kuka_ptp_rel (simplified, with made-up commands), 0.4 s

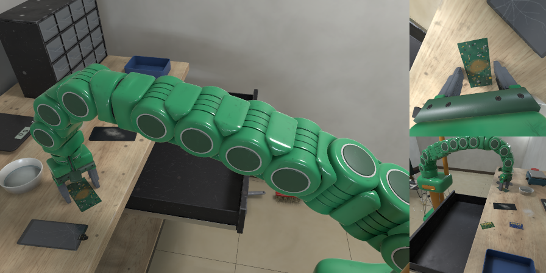R joints -69 23 -7 5 5 31 31, 201 804 165, 0 0 -100, -78 63 0, 68. Camera -275 389 804, 76 13 -64, 18 -98 1

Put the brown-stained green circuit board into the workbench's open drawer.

PTP_REL {A1 0.00, A2 -0.10, A3 0.00, A4 0.17, A5 0.15, A6 -0.16, A7 -0.05}
GRIP(47.0)
